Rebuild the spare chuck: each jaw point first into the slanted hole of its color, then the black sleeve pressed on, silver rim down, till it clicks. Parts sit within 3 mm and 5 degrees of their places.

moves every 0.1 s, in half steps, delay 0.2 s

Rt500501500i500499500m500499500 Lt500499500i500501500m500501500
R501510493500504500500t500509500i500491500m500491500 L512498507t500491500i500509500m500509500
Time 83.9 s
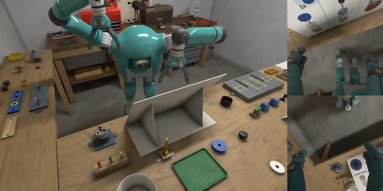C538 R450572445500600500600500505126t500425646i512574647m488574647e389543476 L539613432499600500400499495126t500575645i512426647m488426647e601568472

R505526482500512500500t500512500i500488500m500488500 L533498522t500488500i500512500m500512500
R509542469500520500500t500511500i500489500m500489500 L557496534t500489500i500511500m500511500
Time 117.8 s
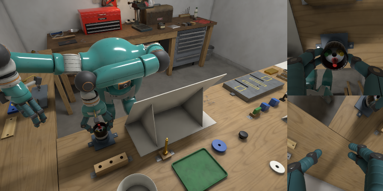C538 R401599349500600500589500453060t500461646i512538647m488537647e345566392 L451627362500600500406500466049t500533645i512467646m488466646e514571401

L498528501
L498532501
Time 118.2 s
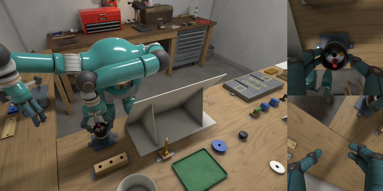C538 R401599350500600500589500453060t500461646i512538647m488537647e345566392 L451628362500600499406499466049t500532644i512467646m488466646e515572401

hold
hold
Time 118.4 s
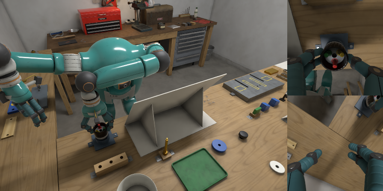C538 R401599350500600500589500453060t500461646i512538647m488537647e345566392 L451628361500600499406500466049t500532644i512467646m488466645e515572401

L499512503
L499498503
L497496504
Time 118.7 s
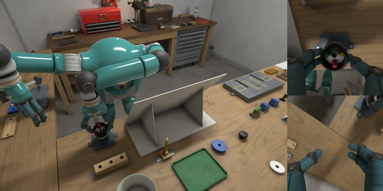C538 R401599350500600500589500453060t500461646i512538647m488537647e345566392 L451628361500600500406500466049t500533644i512467646m488466646e514572401

hold
hold
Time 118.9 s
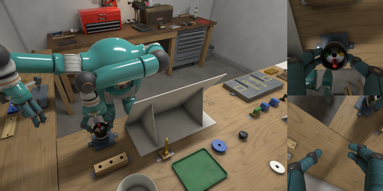C538 R401599349500600500589500453060t500461646i512538647m488537647e345566392 L451628361500600500406500466049t500532644i512466646m488466646e514571401

hold
L499496503
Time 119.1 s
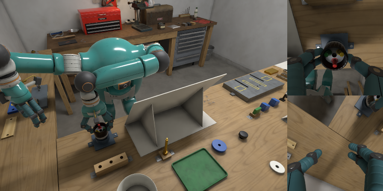C538 R401599349500600500589500453060t500461646i512538647m488537647e345566392 L451627361500600500406500466049t500532644i512467646m488466646e514571401

L499494503
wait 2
L499498503t500480495i500517497m500517497
L499500503t500501500i500501500m500501500
Lt500501500i500499500m500499500
Lt500502500i500497500m500497500
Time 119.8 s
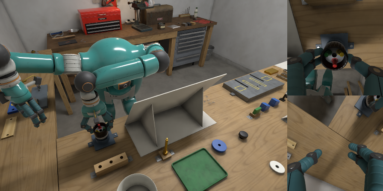C538 R401599349500600500589500453060t500461646i512538647m488537647e345566392 L451627362500600500406500466051t500534645i512466646m488466646e514571401

Lt500502500i500497500m500496500
L498494501500500500500t500508500i500493500m500492500
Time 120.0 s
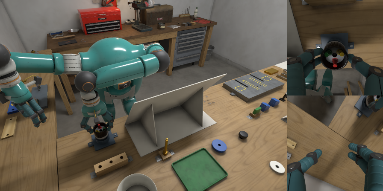C538 R401599349500600500589500453060t500461646i512538647m488537647e345566392 L451627362500600500406500466054t500535645i512464646m488464646e515571401

L500474500t500516500i500483500m500486500
L501450502i500486500
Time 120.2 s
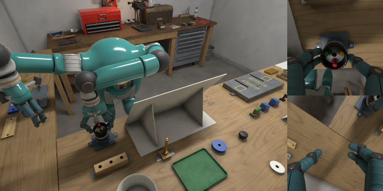C538 R401599349500600500589500453060t500461646i512538647m488537647e345566392 L451627362500600500406500466059t500538645i512462646m488461646e514571401

L504426509t500509501i500492500
L509414518m500497500
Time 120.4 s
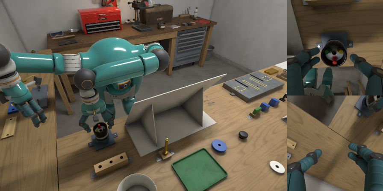C538 R401599349500600500589500453060t500461646i512538647m488537647e345566392 L451622362500600500406500466080t500548645i512451647m488452647e514569402

L519418533
L524432544
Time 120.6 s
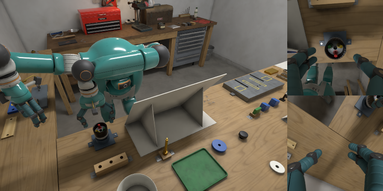C538 R401599349500600500589500453060t500461646i512538647m488537647e345566392 L452613364500600500406500466085t500551646i512449647m488450646e514564404

L522448540
L516464532e521472516
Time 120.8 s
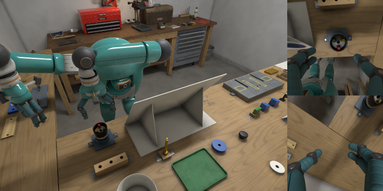C538 R401599349500600500589500453060t500461646i512538647m488537647e345566392 L455605369500600500406500466085t500552646i512449647m488449646e518560406

L508482516
hold
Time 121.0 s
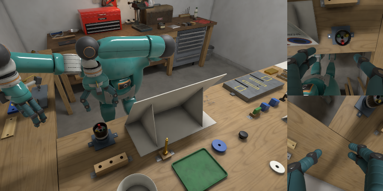C538 R401599349500600500589500453060t500461646i512538647m488537647e345566392 L457601372500600500406500466085t500552646i512449647m488449646e521557408

hold
L500500500
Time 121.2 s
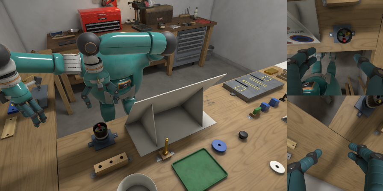C538 R401599349500600500589500453060t500461646i512538647m488537647e345566392 L457600373500600500406500466085t500552646i512449647m488449646e521556408

hold
hold
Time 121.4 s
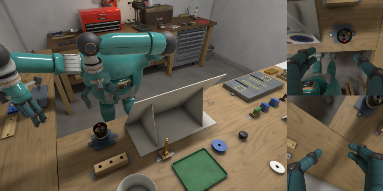C538 R401599349500600500589500453060t500461646i512538647m488537647e345566392 L457600373500600500406500466085t500552646i512449647m488449646e521556408

hold
hold
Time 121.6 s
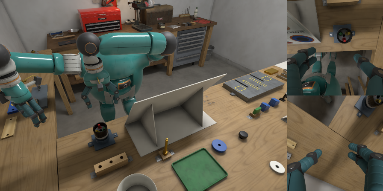C538 R401599349500600500589500453060t500461646i512538647m488537647e345566392 L457600373500600500406500466085t500552646i512449647m488449646e521556408

hold
hold
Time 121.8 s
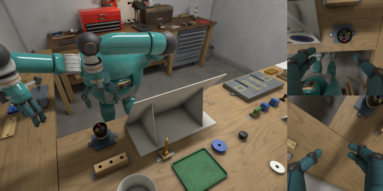C538 R401599349500600500589500453060t500461646i512538647m488537647e345566392 L457600373500600500406500466085t500552646i512449647m488449646e521556408

hold
hold
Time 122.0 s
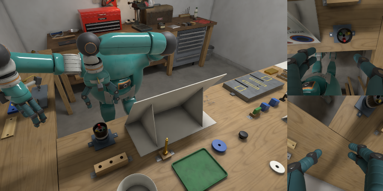C538 R401599349500600500589500453060t500461646i512538647m488537647e345566392 L457600373500600500406500466085t500552646i512449647m488449646e521556408

done
